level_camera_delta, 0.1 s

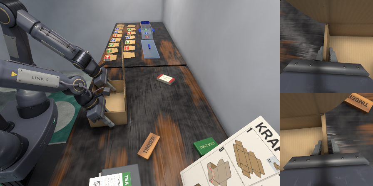R -137 500 447, 46 88 5, 10 0 -100, 31. L -158 488 682, 52 84 17, 8 15 -98, 17. Base. Camera 1307, -1 61 79, 100 2 0

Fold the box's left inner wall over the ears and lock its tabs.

R501502500499500499504 L502501503506499499495 B500500500
